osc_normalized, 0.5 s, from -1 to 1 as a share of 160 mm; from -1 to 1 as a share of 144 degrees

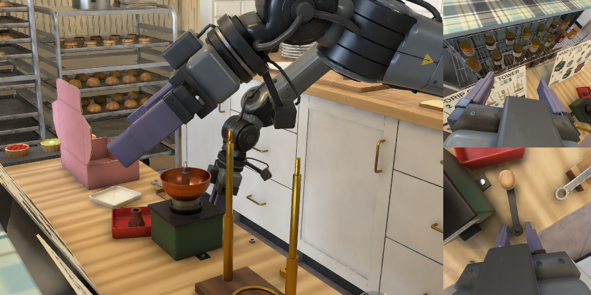R 257 -458 16, 29 -1 -96, -3 -100 1, 35. L 454 159 404, 75 -16 -64, -21 -98 0, 94. Base. Camera 469 706 564, -18 -93 -31, -98 19 1

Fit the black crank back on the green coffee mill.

[0.000, 0.001, 0.003, 0.001, -0.001, 0.000, 1.00, 0.000, 0.000, 0.000, 0.000, 0.000, 0.000, -1.00, 0.000, 0.000, 0.000]
